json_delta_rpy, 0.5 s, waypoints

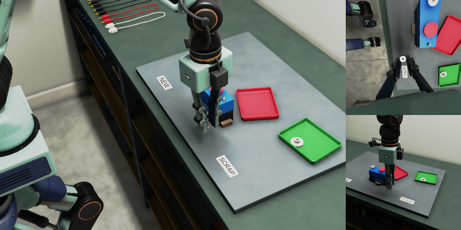R 443 -189 89, 1 0 -100, 99 15 1, 20. Base. Camera 78 -808 761, 31 68 -67, 88 -47 -7

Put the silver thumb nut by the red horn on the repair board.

{"arm": {"position": {"x": -1.3, "y": -0.7, "z": -46.1}, "rotation": {"roll": 0.1, "pitch": 0.2, "yaw": -11.6}, "grip": 0.23}, "base": {"forward": 0.1, "left": -0.1, "turn_left": 0.0}}
